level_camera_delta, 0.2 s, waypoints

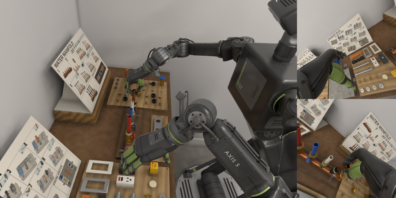R -20 644 821, -1 100 2, -100 -1 0, 7, tips 15 34 124, 23 56 125, 6 57 125, -10 43 56, -22 42 51. L 36 522 355, 0 100 0, 100 0 8, 96, tips 15 12 123, 21 -106 124, 4 -106 125, -13 -107 122, -28 -104 102. Base. Camera 1635, 5 64 77, 100 -8 0

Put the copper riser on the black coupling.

R500506499501500501493t501511497i499495498m500493497r500500500l501500500 L500500500 B500500500
